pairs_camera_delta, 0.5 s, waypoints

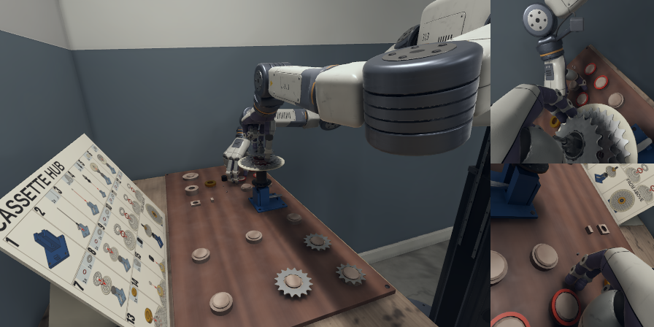R -18 48 927, 4 94 33, -53 30 -79, 54, tips 15 12 124, 24 81 126, 7 82 126, -10 40 66, -22 39 60. L 47 -37 713, -3 93 37, 23 37 -90, 70, tips 16 -2 125, 23 -87 125, 6 -89 126, -10 -43 56, -22 -42 51. Base. Camera 1210, -5 -94 -34

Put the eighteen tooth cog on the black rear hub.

R: grip=+1 thumb thumb_x=+0 thumb_y=+0 thumb_z=+0 middle middle_x=+0 middle_y=+1 middle_z=+0 ring ring_x=+0 ring_y=+0 ring_z=+0 little little_x=+0 little_y=+0 little_z=+0 | L: position x=+0 y=+5 z=+1 rotation rx=+0.5 ry=+0.5 rz=-1.2 grip=-15 thumb thumb_x=-1 thumb_y=-8 thumb_z=+1 index index_x=-1 index_y=+5 index_z=+0 middle middle_x=+0 middle_y=+4 middle_z=+0 ring ring_x=+0 ring_y=+0 ring_z=+0 little little_x=+1 little_y=+0 little_z=+0 | base forward=+0 left=+0 turn_left=+0.0
